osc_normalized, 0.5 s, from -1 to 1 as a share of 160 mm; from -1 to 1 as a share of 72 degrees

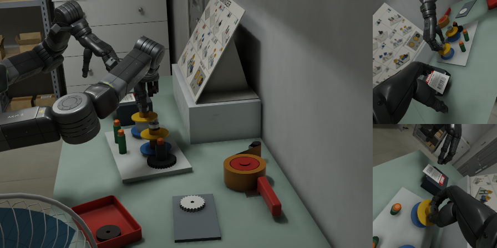R 569 16 965, 0 0 -100, -4 100 0, 23, tips 15 27 125, 24 63 126, 6 65 126, -10 41 66, -21 40 59. L 455 197 1018, -1 0 -100, -81 58 0, 96, tips 15 12 123, 21 -106 124, 4 -106 125, -12 -107 122, -28 -105 102. Base. Camera 442 -1449 1537, 16 90 -40, 98 -19 -4

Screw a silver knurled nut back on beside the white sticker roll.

[-0.003, 0.001, -0.003, -0.001, 0.001, -0.211, 0.93, 0.019, 0.172, -0.069, -0.011, -0.078, -0.032, 0.000, -0.073, -0.037, 0.000, 0.000, -0.019, -0.002, 0.000, -0.019, 0.000, 0.000, 0.000, 0.000, 0.000, 0.000, -1.00, 0.000, 0.000, 0.000, 0.000, 0.000, 0.000, 0.000, 0.000, 0.000, 0.000, 0.000, 0.000, 0.000, 0.000, 0.000, 0.000, 0.000, 0.000]
